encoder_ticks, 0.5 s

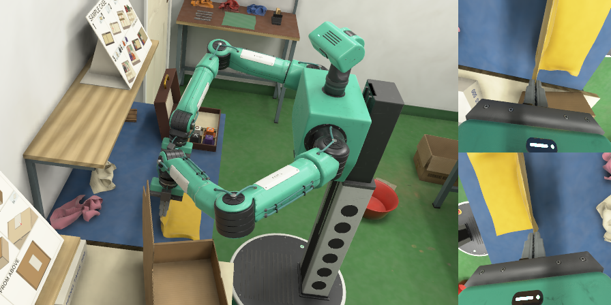R joints 94 13 -110 92 -89 61 -12, 578 53 896, 8 17 -98, 100 1 8, 2. L joints 90 49 -105 107 77 -81 -29, 574 280 895, 8 16 -98, -100 -1 -8, 2. Torso joints 640. Base. Camera 417 1350 2007, -3 -79 -61, -99 -6 13
3122,2193,796,3094,1035,2737,1911,2,3072,2607,855,3261,2921,1124,1716,2,640,0,0,2048

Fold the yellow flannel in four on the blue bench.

3145,2192,752,3219,875,2708,2091,4,3051,2671,842,3396,2790,1158,1825,4,640,0,0,2048
